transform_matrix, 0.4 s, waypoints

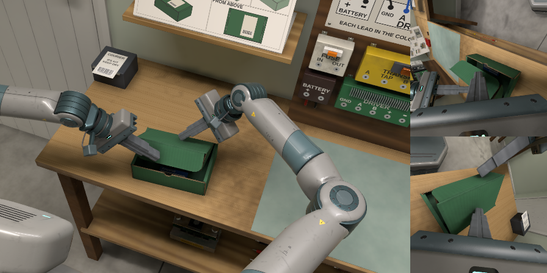R 670 -18 887, -5 62 -79, 44 72 54, 0. L 567 29 899, 28 -64 -72, -31 65 -70, 0. Base. Camera -79 -297 1869, 61 18 -78, 34 -94 5
right matrix: -0.897 0.440 -0.050 0.670 0.319 0.721 0.616 -0.018 0.306 0.536 -0.787 0.887; gripper: 0.000
left matrix: -0.910 -0.311 0.275 0.567 -0.415 0.647 -0.640 0.029 0.021 -0.696 -0.718 0.899; gripper: 0.000
base: 0.000 0.000 0.000

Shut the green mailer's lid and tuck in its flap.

right matrix: -0.898 0.436 -0.054 0.661 0.314 0.723 0.615 -0.019 0.307 0.536 -0.787 0.875
left matrix: -0.908 -0.312 0.280 0.565 -0.419 0.645 -0.639 0.028 0.019 -0.697 -0.716 0.867
